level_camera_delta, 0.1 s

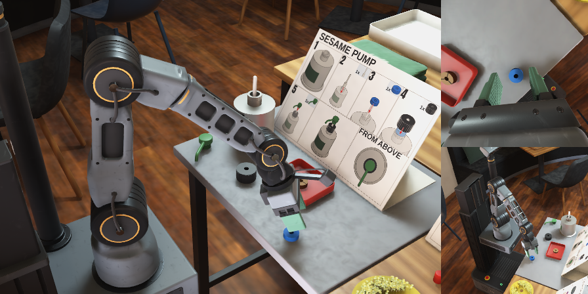R 155 819 848, 38 92 -5, -12 0 -99, 52. Base. Camera 885, -1 60 80, 100 1 0

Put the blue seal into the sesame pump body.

R500504500500500500500 B500500500
